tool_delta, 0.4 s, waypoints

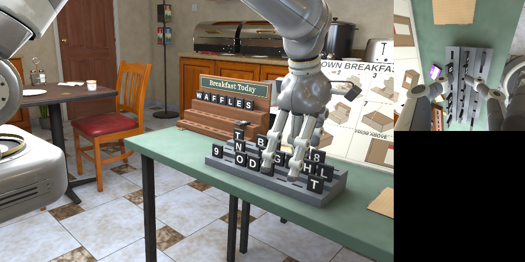R 252 231 669, 23 94 23, -67 33 -67, 23, tips 0 -24 176, 30 124 157, 0 22 178, -30 124 157. Base. Camera 340, 0 29 96, 100 -1 0

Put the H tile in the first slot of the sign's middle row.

R504505507500500500499t500499500i500500500m500499500r500500500
